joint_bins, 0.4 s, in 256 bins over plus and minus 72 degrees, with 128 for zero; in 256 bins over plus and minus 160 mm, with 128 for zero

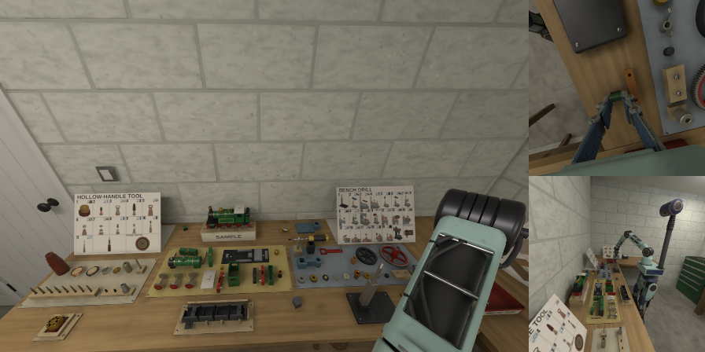R joints 49 56 -12 84 15 41 25, 345 -479 26, 0 -1 -100, 100 -3 0, 23. Torso joints 451. Base. Camera 11 132 759, 88 -3 -48, -3 -100 0

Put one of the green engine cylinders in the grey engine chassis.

127 122 127 130 127 133 129 23 128 128 128 128
